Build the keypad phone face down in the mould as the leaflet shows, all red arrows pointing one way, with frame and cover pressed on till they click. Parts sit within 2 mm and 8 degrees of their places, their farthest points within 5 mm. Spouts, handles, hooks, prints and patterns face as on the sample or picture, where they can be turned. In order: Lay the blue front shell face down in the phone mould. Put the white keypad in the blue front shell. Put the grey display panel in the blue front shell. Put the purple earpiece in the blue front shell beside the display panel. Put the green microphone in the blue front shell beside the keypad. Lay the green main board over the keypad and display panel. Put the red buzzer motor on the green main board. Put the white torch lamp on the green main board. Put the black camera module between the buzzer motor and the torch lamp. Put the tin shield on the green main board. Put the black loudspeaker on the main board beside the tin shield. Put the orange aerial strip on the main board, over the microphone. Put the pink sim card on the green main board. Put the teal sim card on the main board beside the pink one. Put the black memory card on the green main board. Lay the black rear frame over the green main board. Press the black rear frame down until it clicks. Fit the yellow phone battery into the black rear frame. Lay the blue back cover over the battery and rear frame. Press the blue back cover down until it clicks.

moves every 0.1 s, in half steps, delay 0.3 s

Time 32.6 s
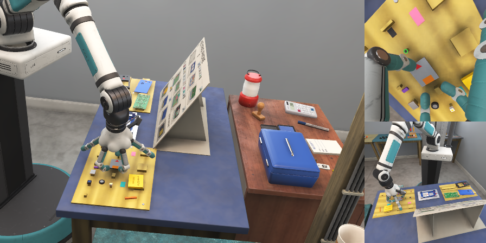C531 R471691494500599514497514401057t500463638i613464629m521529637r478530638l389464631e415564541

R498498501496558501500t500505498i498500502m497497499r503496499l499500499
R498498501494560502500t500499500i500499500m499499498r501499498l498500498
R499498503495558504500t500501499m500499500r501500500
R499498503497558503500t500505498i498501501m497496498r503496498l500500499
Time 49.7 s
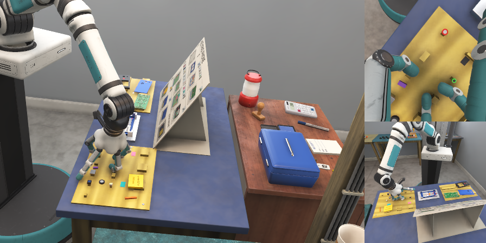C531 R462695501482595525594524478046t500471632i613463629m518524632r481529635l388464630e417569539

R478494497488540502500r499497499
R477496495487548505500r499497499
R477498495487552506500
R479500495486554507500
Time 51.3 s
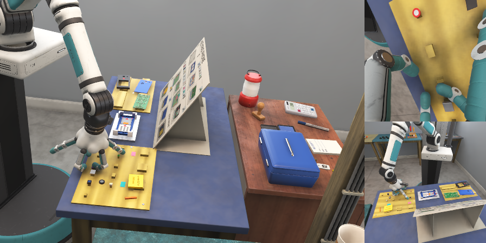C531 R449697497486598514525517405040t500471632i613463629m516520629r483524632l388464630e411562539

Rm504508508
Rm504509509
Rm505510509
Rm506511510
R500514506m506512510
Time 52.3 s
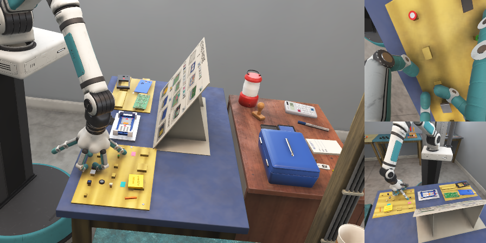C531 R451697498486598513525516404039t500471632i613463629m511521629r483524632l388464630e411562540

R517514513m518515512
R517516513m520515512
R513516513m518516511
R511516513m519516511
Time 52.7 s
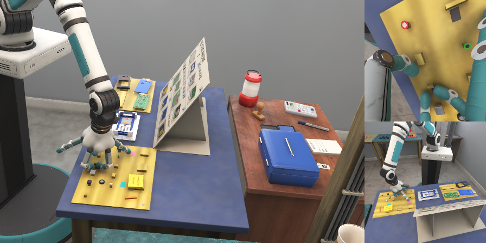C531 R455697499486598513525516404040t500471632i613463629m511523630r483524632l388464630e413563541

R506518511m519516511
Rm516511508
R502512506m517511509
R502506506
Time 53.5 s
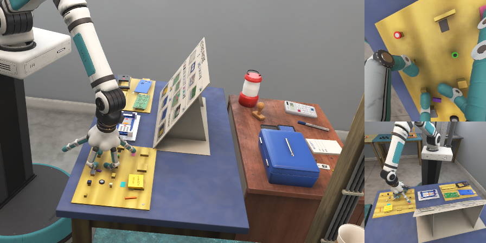C531 R458696501486598514524517404045t500471632i613463629m519527635r483525633l388464630e414563542

Rm505503502
R501502502m503502501
Rm502501501
Rm500499500
Rm499499499
Rm497498498
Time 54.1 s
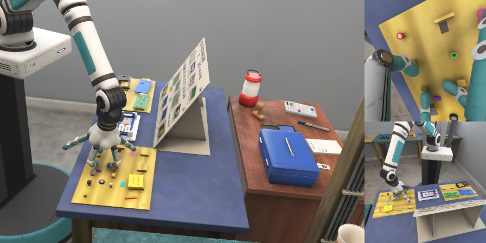C531 R458695501486598514524517405048t500471632i613463629m525529637r483524632l388464630e414562542

Rm496497498
Rm496497498
Rm496497497
R497494499500492500500
R496488493499484498500m498498498
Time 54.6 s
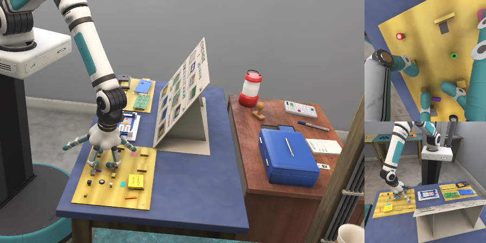C531 R458695501485598514525518405046t500471632i613463629m521526635r483524632l388464630e414563542

R494486489501470496500
R494490487501454496500
R493496486500444494500m499500500
R494498487500440494500
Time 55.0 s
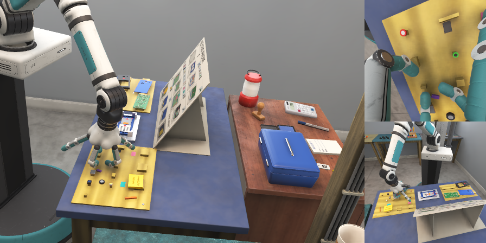C531 R458694500485598513533517407043t500471632i613463629m518524633r483524632l388464630e414562542

R492498488500440494500
R492498488502440493500
R494500487502438493500
R492500490502438493500
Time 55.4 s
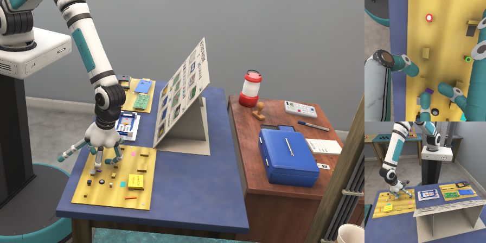C531 R456693497485599506573515433043t500471632i613463629m517524632r483524632l388464630e413560543

R492500490502440495500
R494500489504440494500
R494500489504440494500
R492500490504440494500
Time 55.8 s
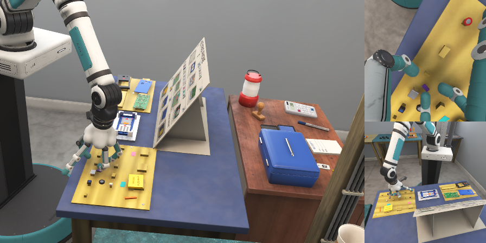C531 R455693494488599502594512467043t500471632i613463629m517524632r483524632l388464630e412559543

R494500489504438494500
R494500489504438494500
R492500488503440497500
R492502488503440497500
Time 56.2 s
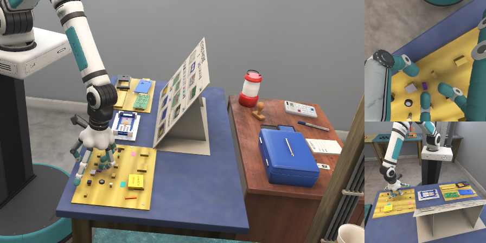C531 R454694491491600501598508518043t500471632i613463629m517524632r483524632l388464630e410559542

R494504487505440496500
R493504486506440498500
R493506486504444499500
R494510487504452499500
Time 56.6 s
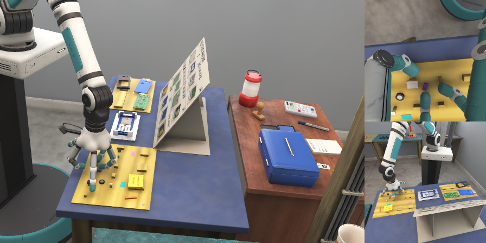C531 R453694489493600501583505555043t500471632i613463629m517524632r483524632l388464630e409559541

R495514491502464499500
R494516494502476499500
R495516498500488500500
R496514501500496500500r498502502
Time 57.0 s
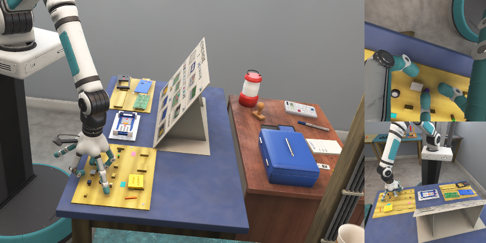C531 R452697486494600502554502584043t500471632i613463629m517524632r483524632l388464630e409561538

R497514503r497503504
R495516504r496504506
hold
R494516502r495505508
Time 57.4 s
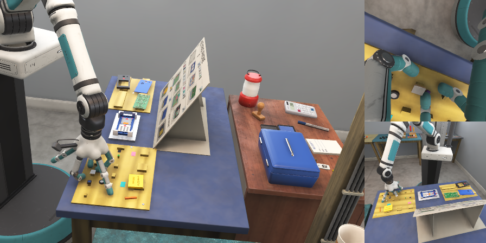C531 R452698485495600501549501587040t500471632i613463629m517524632r485521628l387463629e409562537

Rr494506509
Rr494507510
Rr493507510
R497516499r492508510
R500516494r491509511
R505518490
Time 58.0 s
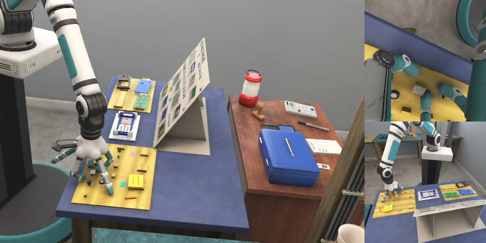C531 R452698485496600501549501587040t500471632i613463629m517524632r486521628l387463629e409562537

R507518485r488509512
R506518487r487510512
R503518490r486511512
R502520495r485511512
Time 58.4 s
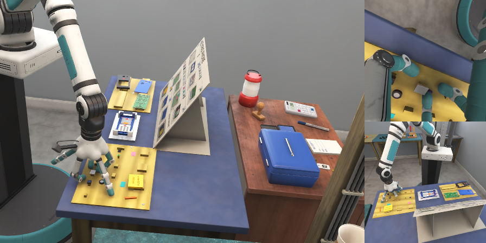C531 R453698483496600501549501587040t500471632i613463629m517524632r487522629l387464629e409564536

Rr484512512
R496514501r487510509
R496510501r486510509
R498502501
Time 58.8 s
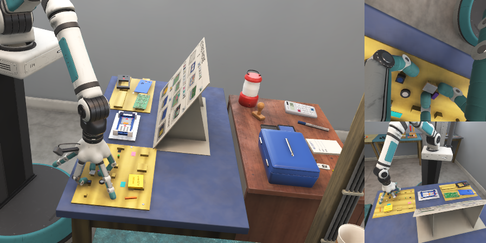C531 R455698480496600502549500587041t500471632i613463629m517524632r485523632l387463629e410565535

R498494501
R501494502r487510507
hold
Rr494506503
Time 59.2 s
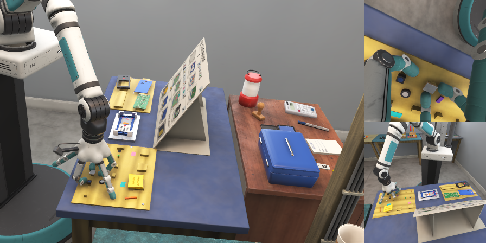C531 R454698480495600502549501587043t500471632i613463629m517524632r483524634l387464629e410565536

Rr496505502
Rr498504501
R499494503r499503501
R497478503r501502500
R498468505r504498498
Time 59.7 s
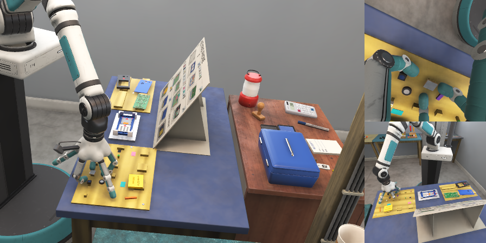C531 R455696480495600502549501587047t500471632i613463629m517524632r476528637l387464629e410564536

R499468504r506495496
R499480503r505495496
R498492501r504496497
hold
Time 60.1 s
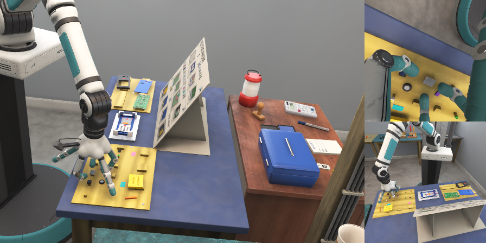C531 R454693481494600502549502587048t500471632i613463629m517524632r477529637l387464629e409562537

hold
hold
hold
R499498503
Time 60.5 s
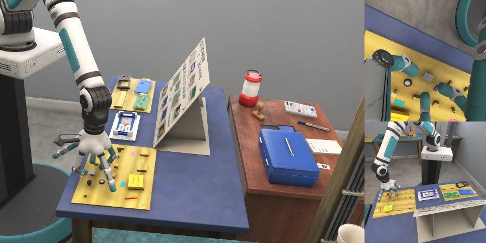C531 R454691481494600502549502587043t500471632i613463629m517524632r483524633l387464629e408561538

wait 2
R499496511500512500500
R500494519500526500500
R500494525498540501500
R499498528497554499500
R499500528497562499500
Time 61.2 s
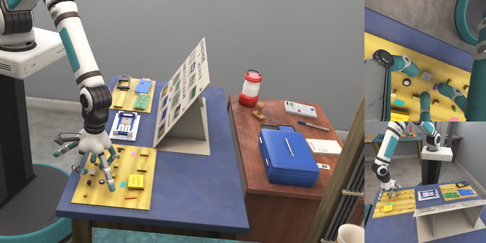C531 R455690483494600502557502582043t500471632i613463629m517524632r483524633l387464629e408560539

R499500528498564501500
R499502528498564501500
R499506528498562501500
R498510526498556501500
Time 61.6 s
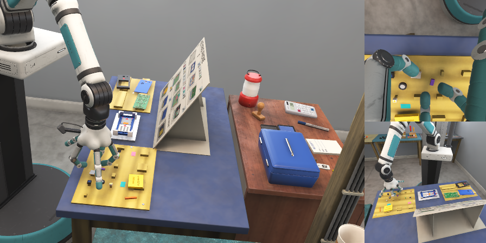C531 R455690488495600502583503555043t500471632i613463629m517524632r483524633l387464629e408558541

R500512523498548501500
R498518520498534501500
R499522515501520502500
R499518509500510500500
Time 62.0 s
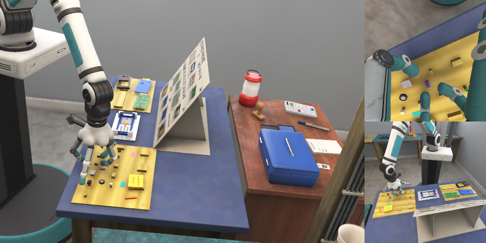C531 R455692493496600503599504514043t500471632i613463629m517524632r483524633l387464629e408556543

R499510503
R498506501
R498504501
hold
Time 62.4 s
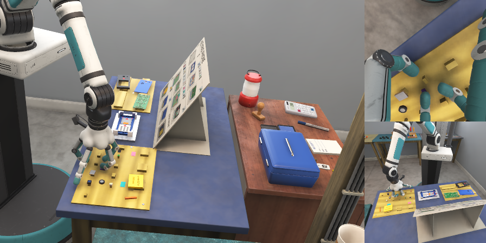C531 R455696496496600503600504500043t500471632i613463629m517524632r483524633l387464629e410558543

R498500501
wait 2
R502500495r499501501
R506500487
R507498483
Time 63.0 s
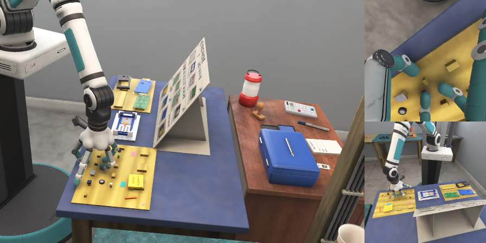C531 R455697496496600503600504500042t500471632i613463629m517524632r483523632l387464629e410558543

R507500483
R507500483
R507500483
R507500485r499502501
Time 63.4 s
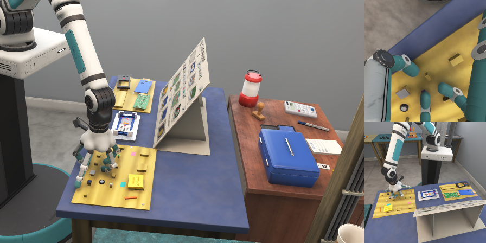C531 R457697493496600503600504500042t500471632i613463629m517524632r483523632l387464629e411560541

R506500487
R504498492
Rr498502502
R498494501
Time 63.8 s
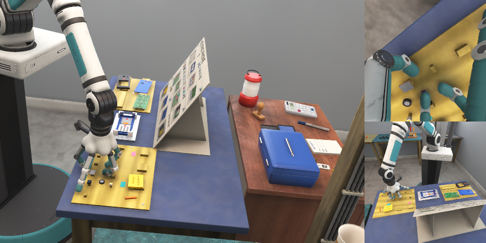C531 R459697489496600503600504500042t500471632i613463629m517524632r483524632l387464629e411562540

R498490501
R498484501
R499480503r501499499
R499486503
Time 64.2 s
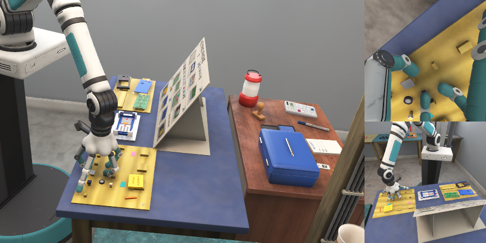C531 R459696489496600503600504500044t500471632i613463629m517524632r482525634l387464629e411562540

hold
hold
R501492497500510500500
R503488497500524500500
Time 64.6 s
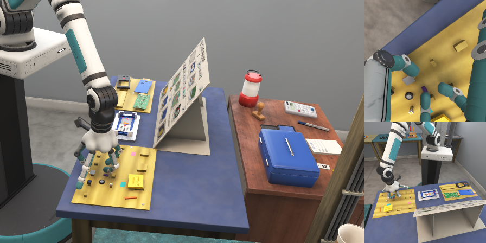C531 R459694489496600503600504500043t500471632i613463629m517524632r482524633l387464629e411561541

R504490494500540500500
R506496494500552500500t500502500m499499500r501498500
R506498494498560501500t500506500m497496500r503496500
R507498496498562501500t500509500m495493500r505493500
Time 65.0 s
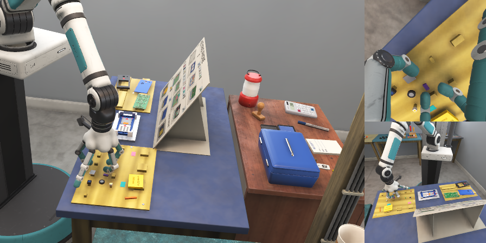C531 R460692488496600503599504484043t500471632i613463629m517524632r482524633l387464629e410561540

R505498496501562502500t500510500m494491500r506492500
R505498496501564502500t500502500m499498500r502498500
R504498494498564501500t500503498i499501501m498497498r502497498l502500502
R505498496498564501500t500501500i500501500m499499500r501498500l500499500
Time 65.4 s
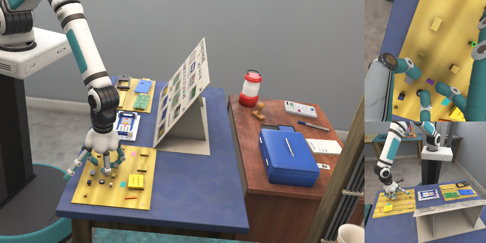C531 R461692487497600504584505447031t500478632i613463629m514520633r486519633l387464629e411561540

R505498496500564500500t500504500i500500499m497496500r503496500
R505498496500562500500t500503501l499500499
R504498494501562502500t500503498i500499500m498498498r502497498l500501500
R506498494501562502500t500508495i498500502m496494495r505494495l503501503
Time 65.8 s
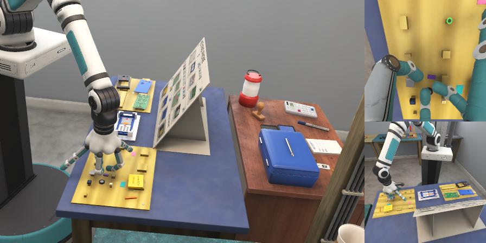C531 R463692486498600505550505414022t500482632i612464630m511516632r488516632l388463630e411562539

R506498494500556500500t500501500i500500501m500499500r501499500l499500499
R505498496498548501500t500503499i497501503m498497499r502497499l500500499
R503498497498536501500t500496504i501500499m501502503r498502503l497499497
R504498499500526500500l496499496
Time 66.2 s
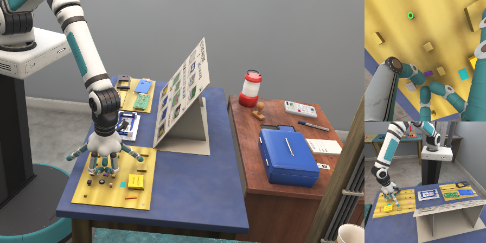C531 R464692484500600506501506400009t500488629i611463630m508511630r493510630l390464632e411564538

Rt500497502l496499496
R498498501500504500500l496499496
Rl498499498
R498498501
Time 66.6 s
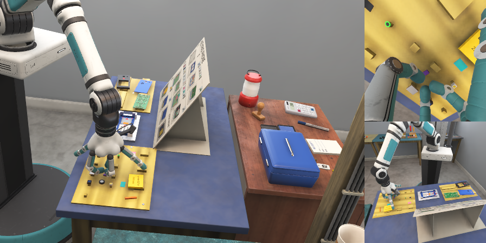C531 R465692483501600505481505402014t500485633i612464630m509512632r491512633l390464632e412564538

R498500501
R498510501l496499497
R498520501
R499524503l498499498
R499520503
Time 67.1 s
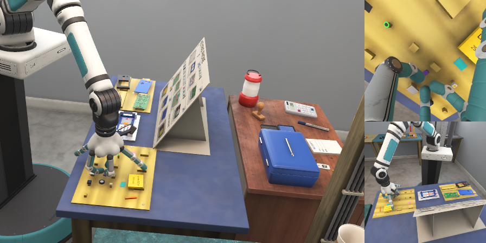C531 R465693483501600505481505402015t500485633i612463629m509512632r491512633l390464632e412565538

R499512503500498500500
R498502501
hold
Rt500502500m499499500r501499500
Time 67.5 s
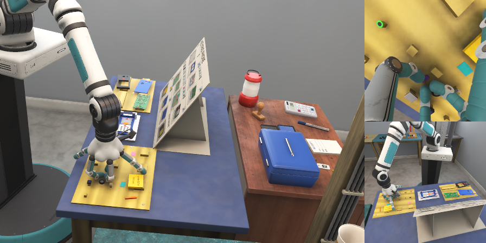C531 R465698484501600505481505402015t500485633i612463629m509513632r491512633l387463629e413567536

Rt500505500m497496500r503496500
hold
Rt500505500m497496500r503496500
Rt500505500m497496500r503496500
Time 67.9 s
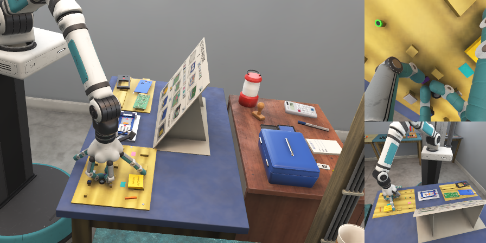C531 R465698484501600505482505402013t500486633i612463629m509512633r491512633l387463629e413567536

Rt500500499m500500499
Rt500502497i499501502m499498497r502498497l501501501
Ri496501504l503501503
Ri495502505m498498498l504501503
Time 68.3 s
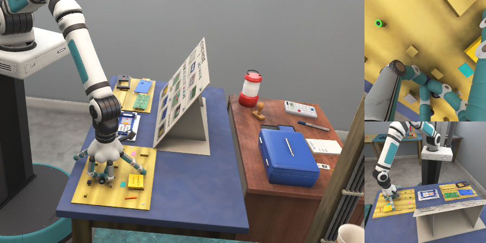C531 R465697484501600505482505402005t500490634i612463629m507509634r493508635l387463629e413567536

Rt500502499l504501503
Ri498501501l503501503
Rl505502504
hold
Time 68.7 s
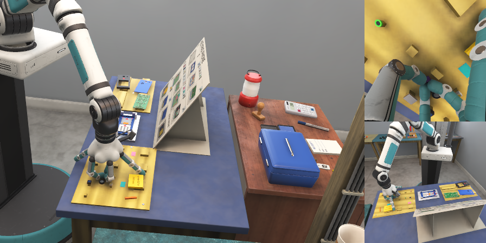C531 R465698484501600505482505402006t500490633i609465633m507509633r493508633l391464632e413567536

R499494503i502499498l502501501
R498480505l501500501
R498464513
R502458542
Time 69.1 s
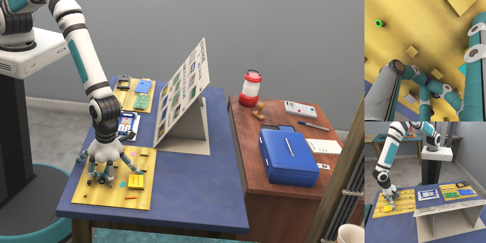C531 R465698484501600505482505402005t500490633i605466636m507509633r493508633l396466636e413567536

R505462575500498500500
R505476595500496500500l499500499
R504488604500494500500
R506496608500494500500
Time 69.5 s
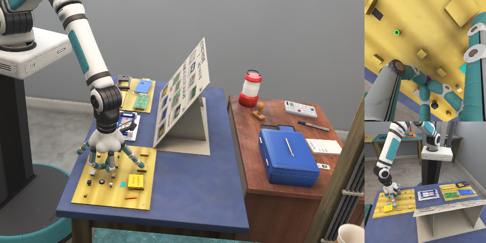C531 R465691490501600505482505402005t500490633i604466637m507509633r493508633l396466637e412562540

R506498608498494501500l501500500
R505498606498492501500
R505498606500492500500
R505498606500494500500
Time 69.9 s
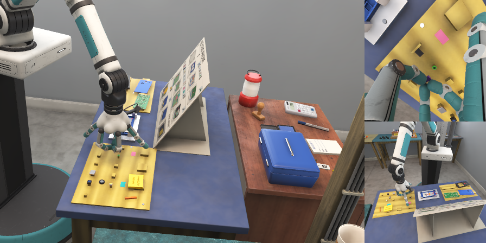C531 R467689515500600504486504401005t500490633i604466637m507509633r493508633l396466636e412551554

R505498606500494500500
R504498604500492500500
R504498604500492500500
R504498604500494500500
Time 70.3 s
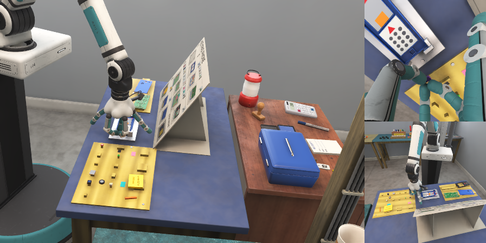C531 R469689538500600503492503400005t500490633i604466637m507509633r493508633l397466636e413546565

R504500602502496499500
R503506590502496499500
R501512571
R501518546500498500500
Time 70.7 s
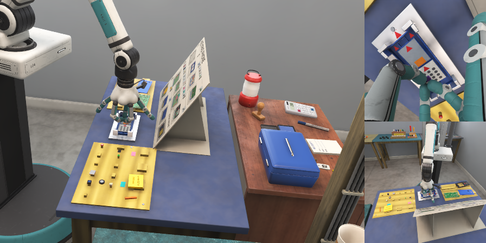C531 R470689558500600502496502400005t500490633i604466637m507509633r493508633l397466636e413544574

R500522525
R499514509
hold
hold
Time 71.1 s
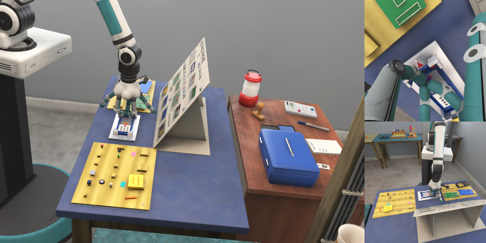C531 R471693572499600502498502400005t500490633i604466637m507509633r493508633l397466636e416545581

hold
hold
hold
R499498496
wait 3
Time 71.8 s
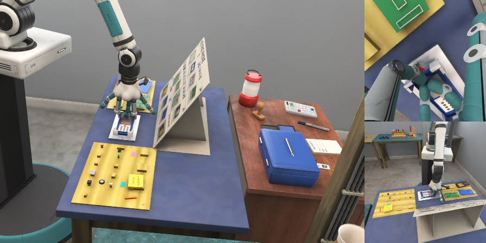C531 R471693572500600502498502400005t500490633i604466637m507509633r493508633l397466636e417545581

R496502499502502499500
R496506499504504499500
R497506499
R497502499
R497500499
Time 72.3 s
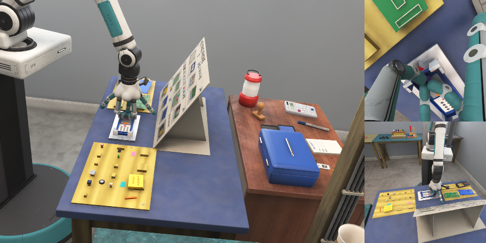C531 R470694572500600503497503400005t500490633i604466637m507509633r493508633l397466636e417545581

hold
hold
hold
Rt500501499i502499499m499499499r501500499
Rt500500501i501500500m500499500r500499500
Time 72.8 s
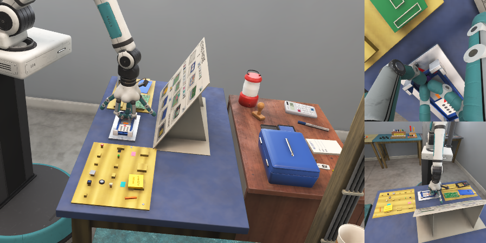C531 R470695572500600504496504400005t500490633i604466637m507509633r493508633l397466636e417546581

Rt500499500m500501500r500501500
Rm501501500r499501500
Rt500497500i502499498m501503500r499503500l497499498
Rt500497500i506498495r499503500l494498496
Ri504498496r499503500l493498495
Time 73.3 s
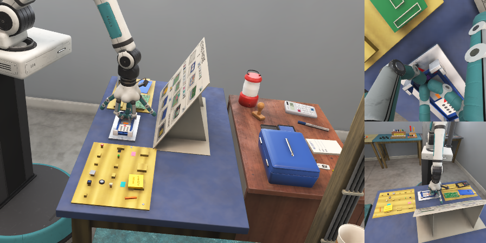C531 R470695572500600504496504400007t500489633i604466637m508510633r493508633l397466636e417546581

Ri504499497l495499496
Ri506498495l497499497
hold
hold
